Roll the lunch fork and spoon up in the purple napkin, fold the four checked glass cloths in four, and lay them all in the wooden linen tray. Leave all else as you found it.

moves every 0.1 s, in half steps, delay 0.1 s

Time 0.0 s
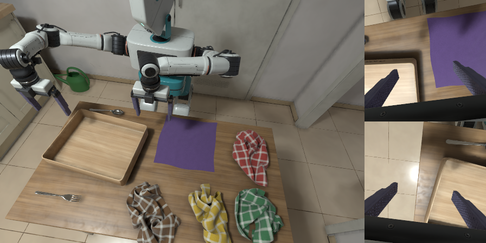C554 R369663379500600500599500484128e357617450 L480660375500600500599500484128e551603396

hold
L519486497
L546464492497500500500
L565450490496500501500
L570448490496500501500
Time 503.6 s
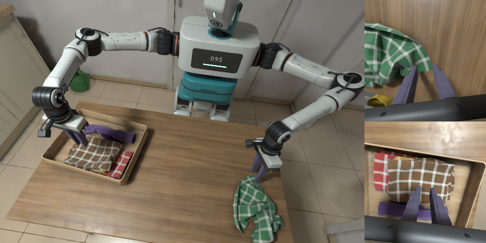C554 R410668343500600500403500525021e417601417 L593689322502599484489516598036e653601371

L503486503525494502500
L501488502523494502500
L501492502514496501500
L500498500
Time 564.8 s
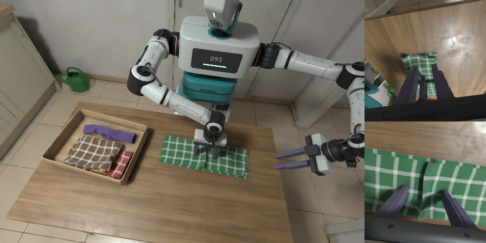C554 R540696347500600500401500517073e473606372 L606663325452586517483510402031e666599384

hold
R498506501500500500496
hold
hold
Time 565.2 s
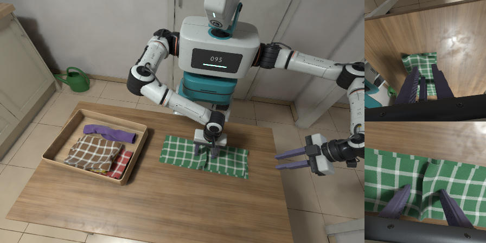C554 R540696347500600500401500516069e473606372 L606663325452586517483510402031e666599384

hold
R498506501501500502495
hold
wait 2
R498504501500500500495
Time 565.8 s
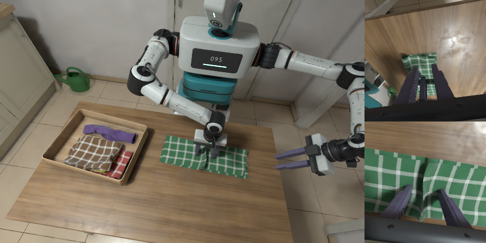C554 R540696347500600500401500516064e473606372 L606663325452586517483510402031e666599384

hold
R498506501
hold
R498506501501500502496
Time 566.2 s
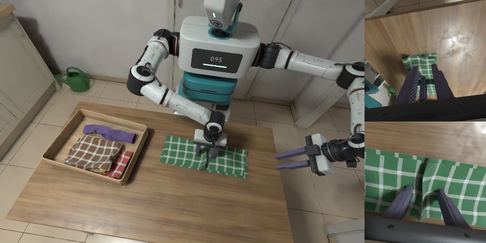C554 R540696347500600500401500516059e473606372 L606663325452586517483510402031e666599384

hold
hold
hold
R498506501500500500495
hold
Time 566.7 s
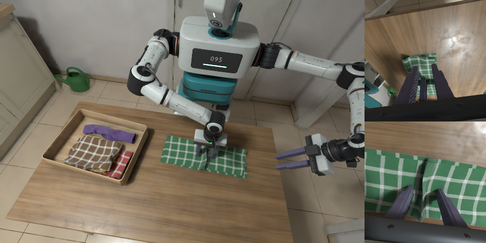C554 R540696347500600500401500516051e473606372 L606663325452586517483510402031e666599384

hold
hold
R498506501501500502495
hold
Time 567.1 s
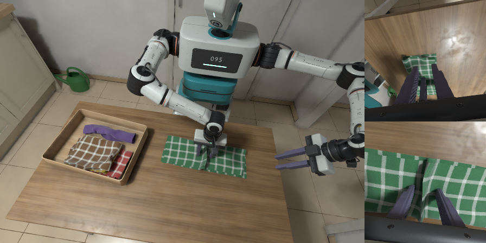C554 R540696347500600500401500516046e473606372 L606663325452586517483510402031e666599384

hold
hold
R498504501500500500495
hold
hold
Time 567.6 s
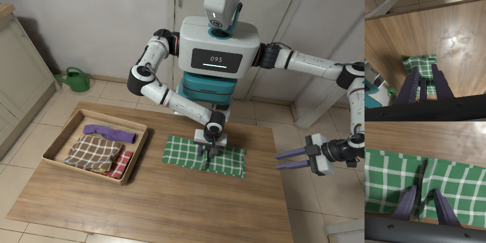C554 R540696347500600500401500516041e473606372 L606663325452586517483510402031e666599384

R498506501
R498506501501500502496
hold
hold
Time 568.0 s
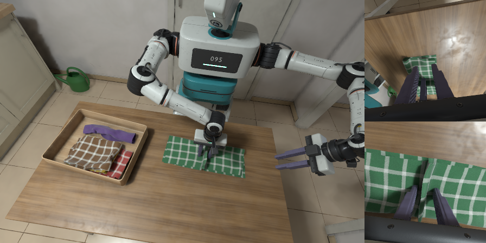C554 R540696347500600500401500516037e473606372 L606663325452586517483510402031e666599384

hold
R498506501500500500495
hold
hold
hold
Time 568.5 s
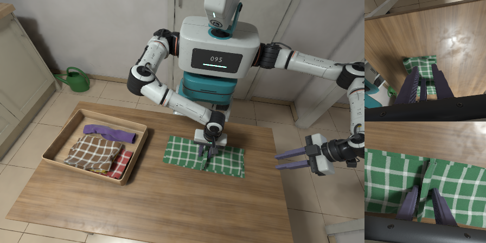C554 R540696347500600500401500516033e473606372 L606663325452586517483510402031e666599384

R498506501501500502495
hold
hold
hold
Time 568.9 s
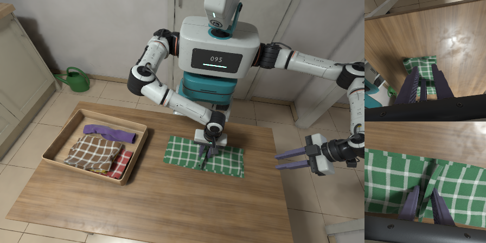C554 R540696347500600500401500516028e473606372 L606663325452586517483510402031e666599384

R498506501500500500495
hold
hold
hold
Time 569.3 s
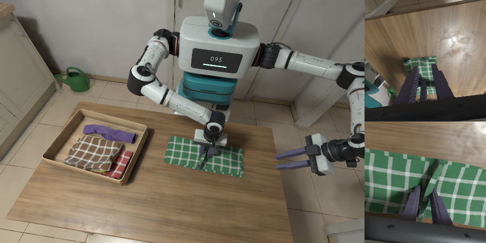C554 R540696347500600500401500516023e473606372 L606663325452586517483510402031e666599384

R498506501501500502496
hold
hold
hold
R498506501502500499495
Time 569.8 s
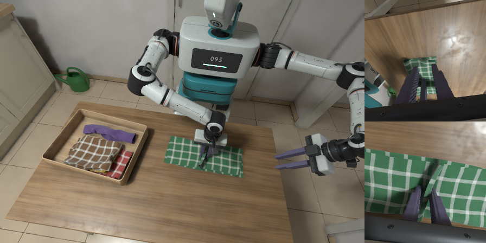C554 R540696347500600500401500516020e473606372 L606663325452586517483510402031e666599384

hold
hold
hold
R498506501501500502493
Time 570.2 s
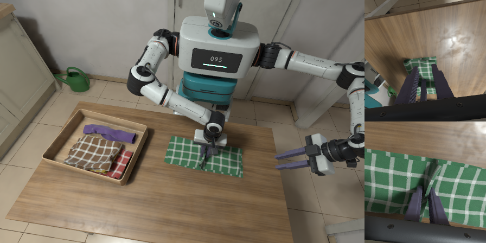C554 R540696347500600500401500516015e473606372 L606663325452586517483510402031e666599384

hold
R498508501
R498508501500500500500
hold
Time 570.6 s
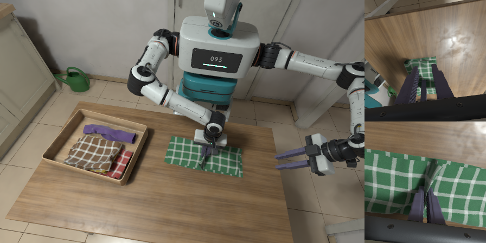C554 R540696347500600500401500516007e473606372 L606663325452586517483510402031e666599384

R498506501
hold
hold
hold
R498506501500500500497
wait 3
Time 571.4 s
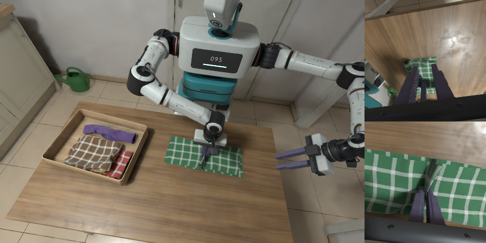C554 R540696347500600500401500516004e473606372 L606663325452586517483510402031e666599384

R498504501
hold
R498504501501500502497
hold
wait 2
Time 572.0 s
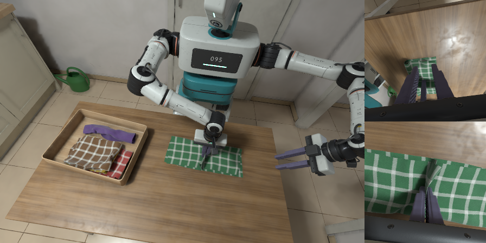C554 R540696347500600500401500517003e473606372 L606663325452586517483510402031e666599384

R498492501
R498478501
R500470500
R500468500
R500468500
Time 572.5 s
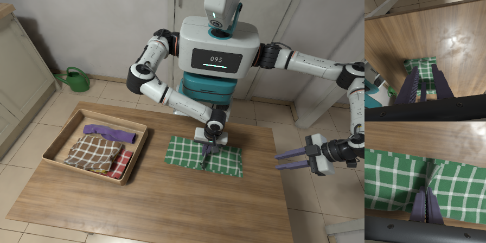C554 R540691347500600500401500516003e472603372 L606663325452586517483510402031e666599384

R500468500
R500470500
R500470500
R500470500
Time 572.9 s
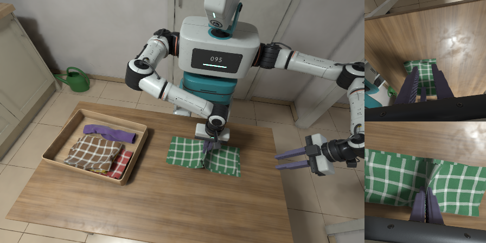C554 R540685348500600501401500516003e472600373 L606663325452586517483510402031e666599384

R500468500
R500468500
R500470500
R500470500
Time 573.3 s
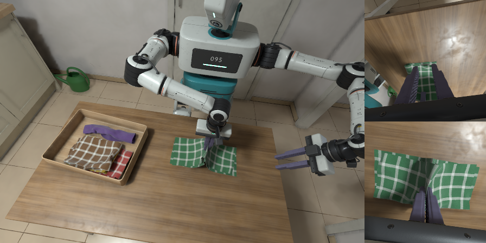C554 R540677347500600501401500516003e471596374 L606663325452586517483510402031e666599384

R500472500
R500482500
hold
hold
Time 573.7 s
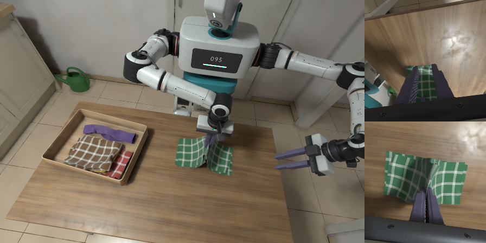C554 R540673348500600501401500516003e471594374 L606663325452586517483510402031e666599384

hold
hold
R500496500
R500478500
R500456500
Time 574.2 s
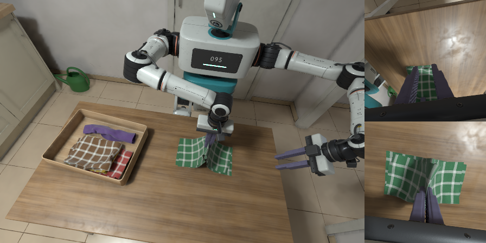C554 R540671347500600501401500516003e471594375 L606663325452586517483510402031e666599384

R500448500
R500448500
R500448500
R500448500
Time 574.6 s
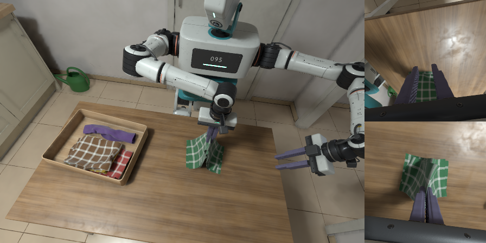C554 R540659347500600501401500516003e471588376 L606663325452586517483510402031e666599384

R497450500
R494450500
R490450501
R486450499
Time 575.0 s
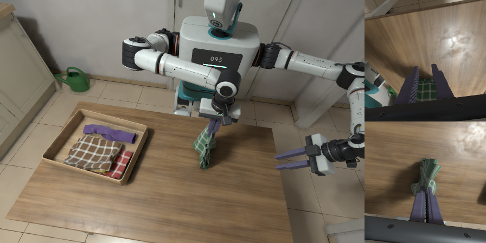C554 R539648347500600501401500516003e471584378 L606663325452586517483510402031e666599384

R483452499
R477454498
R475456498
R472460498
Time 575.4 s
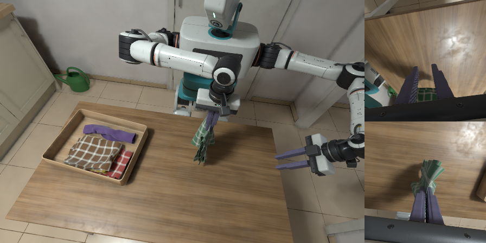C554 R534637347500600501401500516003e468580381 L606663325452586517483510402031e666599384

R467466499
R465470499498502501500
R460476500
R455482499
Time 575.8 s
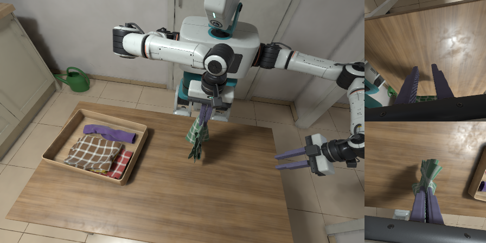C554 R526630347500600500401500517003e463577384 L606663325452586517483510402031e666599384

R451486497501502502500
R449490499
R449492499e469496519
R449492499500500503500 Le498492501
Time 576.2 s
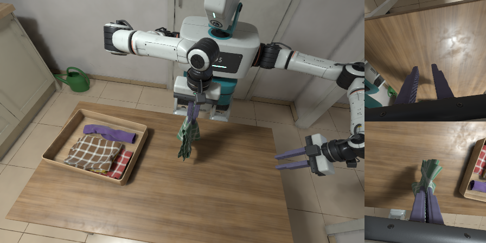C554 R516628346499600500402499518003e457578386 L606663325452586517483510402031e666599384

R449490499500502503500
R446492499
R446494499501502502500
R448492497e476494521
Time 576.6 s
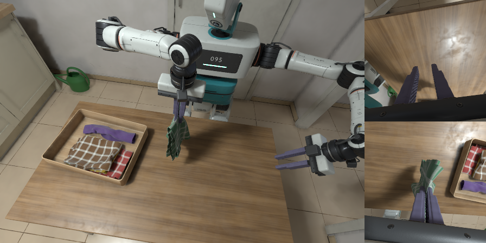C554 R503626346498600500402498519003e448578391 L606663325452586517483510402031e666598384

R449492499e478486527
R449492499500502503500e477490525
R446494499
R446494499
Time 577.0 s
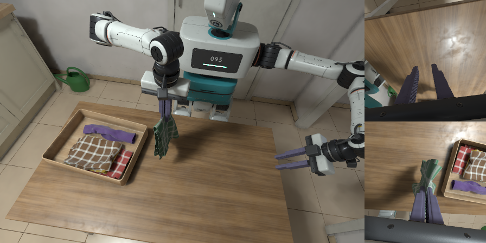C554 R492625345497600500402497520003e443576397 L606663325452586517483510402031e666598384

R448496500500500503500e478498524
R449498502501502504500e484490527
R449498502e481494524
R448498500
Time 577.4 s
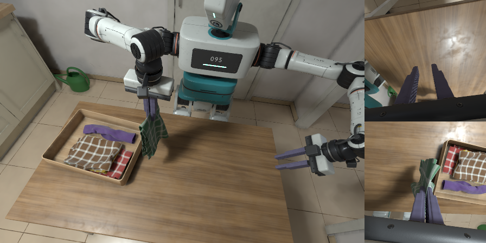C554 R480624346495600501402495521003e438576402 L606663325452586517483510402031e666598384

R446500501
R447502503500502503500e483500523
R447500503501502504500e488492526
R447498503e485498523
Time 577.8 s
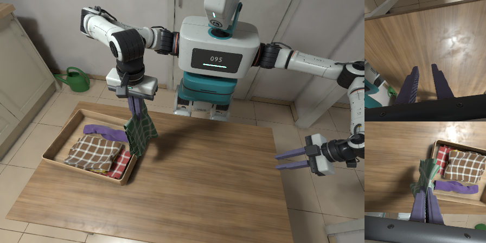C554 R470624346494600501403494521003e434577405 L606663325452586517483510402031e666598384

R446500501500500503500e481506518
R446502501500502503500e483508517
R447502503500502503500
R447500503
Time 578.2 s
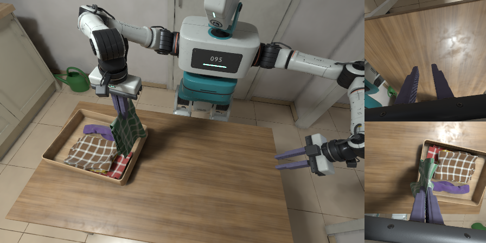C554 R456624346493600501403493522003e430578411 L606663325452586517483510402031e666598384

R449500502500500503500
R446502501501502504500e492498515
R447502503e494492518
R447500503e493498516
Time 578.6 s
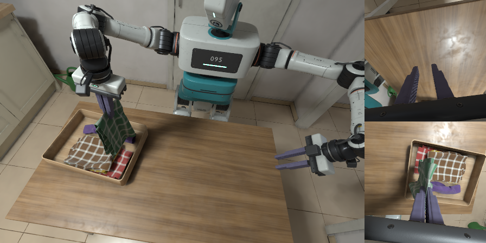C554 R444625347491600502403491523003e427578414 L606663325452586517483510402031e666598384

R447500503500500503500
R446500501
R447502503501502504500
R447504503
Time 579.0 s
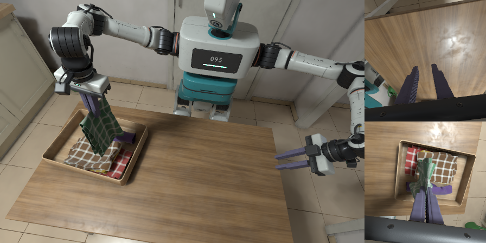C554 R434625347490599502403490523003e426579416 L606663325452586517483510402031e666598384

R447506503
R447506503500500503500
R449506504
R449506504501502504500
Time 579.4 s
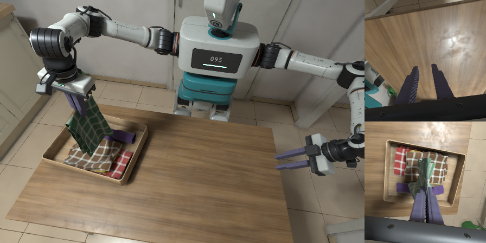C554 R421626348488599502404488524003e423582418 L606663325452586517483510402031e666598384

R447508503
R447508503
R447506506501500504500
R447506506
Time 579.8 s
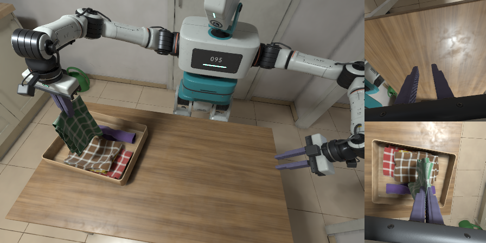C554 R409628349486599503404486524003e422584418 L605663325452586517483510402031e666598384

R449508504e498500501
R451510505500502503500
R471504503
hold
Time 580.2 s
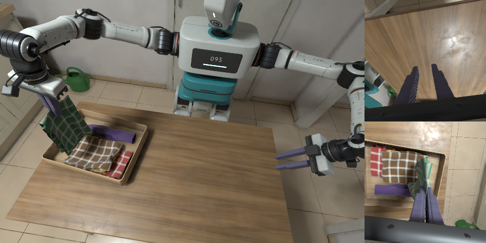C554 R400630350485599504404485525003e422584418 L605663325452586517483510402031e666598384

hold
R500500500
hold
R497500500
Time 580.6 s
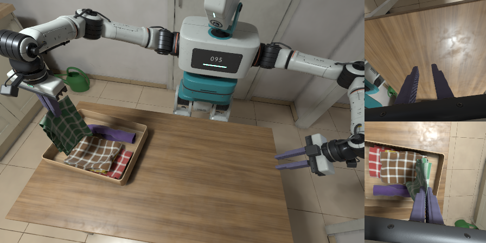C554 R400630350485599503404484525003e422584418 L606663325452586517483510402031e666598384

R481504503
R463510506501500502500
R452514509
R451514510500500503500
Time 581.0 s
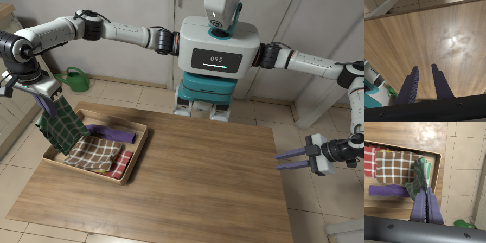C554 R393631351485599504404484525003e422586418 L606663325452586517483510402031e666598384

R457512511501500504500
R465512509
R475508505
R483506504
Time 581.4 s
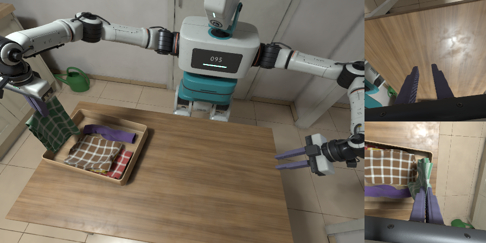C554 R385634353483598505405482525003e421587418 L606663325452586517483510402031e666598384

R490504503
R494502502
hold
hold
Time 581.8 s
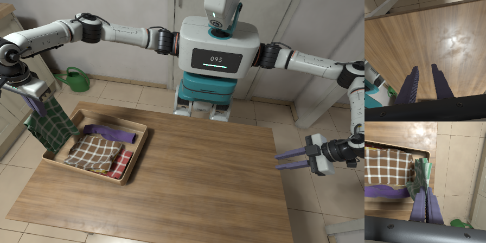C554 R383635353483598505405482525003e421588418 L606663325452586517483510402031e666598384

hold
hold
hold
hold
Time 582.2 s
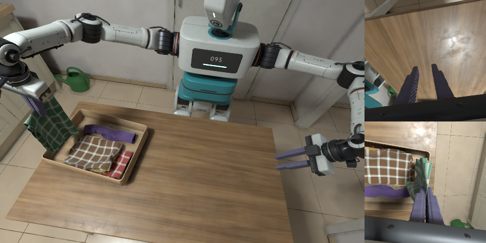C554 R383635353483598505405482525003e421588418 L606663325452586517483510402031e666598384

hold
hold
hold
hold
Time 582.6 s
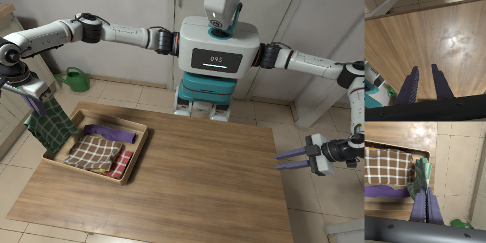C554 R383635353483598505405482525003e421588418 L606663325452586517483510402031e666598384

hold
hold
hold
hold
hold
